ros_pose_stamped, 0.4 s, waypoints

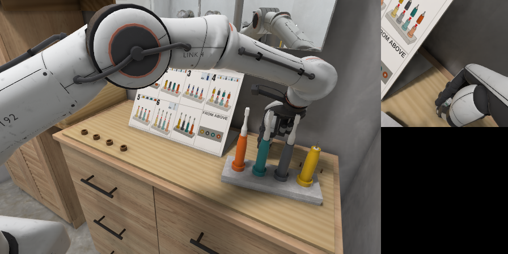R 546 -583 52, -9 12 -99, 99 -13 -10, 0, tips 22 55 176, 34 70 178, 8 80 179, -14 58 85, -30 57 76. Camera -77 -392 455, 87 9 -49, 11 -99 2
pose: {position: {x: 0.5458, y: -0.5833, z: 0.0516}, orientation: {x: -0.751, y: -0.657, z: -0.006, w: 0.074}}
gripper: {position: 0.0000}
thumb: {thumb_x: 0.0215, thumb_y: 0.0549, thumb_z: 0.1756}
index: {index_x: 0.0337, index_y: 0.0703, index_z: 0.1780}
middle: {middle_x: 0.0085, middle_y: 0.0799, middle_z: 0.1790}
ring: {ring_x: -0.0137, ring_y: 0.0577, ring_z: 0.0846}
little: {little_x: -0.0301, little_y: 0.0575, little_z: 0.0763}

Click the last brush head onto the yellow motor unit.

pose: {position: {x: 0.5448, y: -0.5830, z: 0.0807}, orientation: {x: -0.753, y: -0.653, z: -0.006, w: 0.075}}
gripper: {position: 0.0004}
thumb: {thumb_x: 0.0223, thumb_y: 0.0604, thumb_z: 0.1740}
index: {index_x: 0.0330, index_y: 0.0680, index_z: 0.1772}
middle: {middle_x: 0.0082, middle_y: 0.0741, middle_z: 0.1765}
ring: {ring_x: -0.0147, ring_y: 0.0587, ring_z: 0.0806}
little: {little_x: -0.0301, little_y: 0.0585, little_z: 0.0733}
